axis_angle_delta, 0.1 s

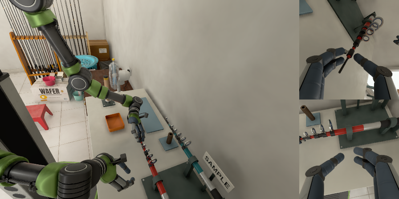R 482 -181 177, 61 16 -78, 28 -96 2, 20, tips 0 -19 145, 12 18 146, -12 17 147. L 516 59 85, 31 -81 -49, -42 -58 69, 19, tips 0 18 146, 12 -18 146, -12 -17 146. Base. Camera 512 -446 747, 5 79 -61, 100 0 9

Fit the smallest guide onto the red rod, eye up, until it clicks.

right position: 0.0 0.0 0.0; gripper: 2.0; thumb: 0.0 0.0 0.0; index: 0.0 0.0 0.0; middle: 0.0 0.0 0.0
left position: 0.0 0.0 0.1; rotation: -0.27 0.95 0.13 11.9; thumb: 0.0 0.0 0.0; index: 0.0 0.0 0.0; middle: 0.0 0.0 0.0
base: 0.0 0.0 0.0
